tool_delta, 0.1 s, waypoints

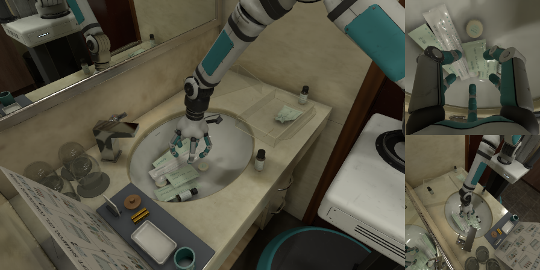R -72 652 626, -19 98 -10, -46 -18 -87, 75, tips 0 -46 147, 44 -14 147, 27 37 146, -27 37 147, -43 -14 147. Base. Camera 1416, -2 68 74, 100 4 0

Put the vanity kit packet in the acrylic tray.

R504504515499506480500t500500500i500500500m500500500r500500500l500500500 B500500500
